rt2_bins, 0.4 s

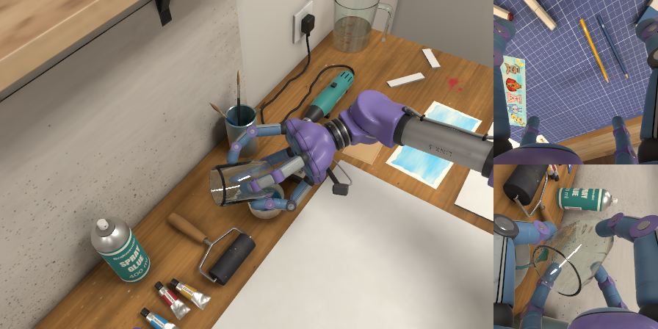R 738 -433 877, 71 67 -21, 59 -41 69, 79, tips 0 -49 177, 50 0 178, 0 49 178, -48 0 177. L 736 258 892, 0 0 -100, 0 -100 0, 195, tips 0 110 179, 110 0 179, 0 -110 179, -110 0 179. Camera 528 -40 1508, 28 -54 -79, -93 -37 -8

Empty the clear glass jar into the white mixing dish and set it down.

0 125 125 130 143 112 127 172 128 128 128 128 128 128 128 128 128 128 128 128 128 128 128 128 128 128 0 128 128 128 128 128 128 128 128 128 128 128 128
